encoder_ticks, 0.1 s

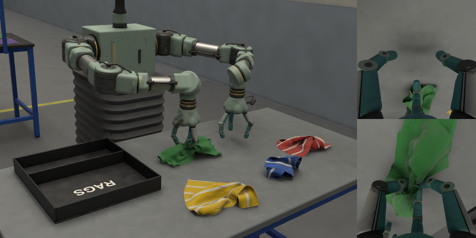R joints 85 11 -92 82 -127 104 42, 528 -1 35, 0 1 -100, -100 6 0, 12, tips 0 -20 143, 11 7 141, -5 7 140. L joints 86 38 -90 90 -126 106 46, 544 221 49, -1 0 -100, 88 47 -1, 89, tips 0 53 147, 46 -26 147, -45 -26 147. Torso joints 347. Base. Camera 1646 -884 655, -75 57 -34, 59 81 4
3021,2171,1006,2976,602,3237,2520,12,0,-20,143,11,7,141,-5,7,140,3030,2485,1024,3073,610,3258,2573,89,0,53,147,46,-26,147,-45,-26,147,347,0,0,2048

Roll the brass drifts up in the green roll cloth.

3018,2170,1004,2973,603,3236,2518,0,0,-2,135,-8,-5,128,12,-7,127,3030,2483,1024,3070,610,3257,2571,90,0,53,147,46,-26,147,-45,-26,147,346,0,0,2048
